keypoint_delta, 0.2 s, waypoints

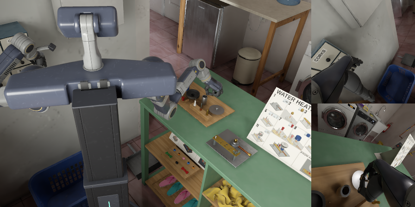R 347 1013 1301, 0 100 1, 99 0 -13, 3, tips 18 34 106, 18 58 108, 6 44 67, -10 41 60, -22 41 54. L -520 764 1153, 0 100 0, 18 0 -98, 96, tips 15 12 123, 21 -106 124, 4 -106 125, -13 -107 122, -28 -102 104. Base. Camera 1102, 1 64 77, 100 -2 0

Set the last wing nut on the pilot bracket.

R495492450505500499496500495t500501499i501496498m500500500r500500500l501499500 L500500500500500500500500500t500500500l500497498 B500500500
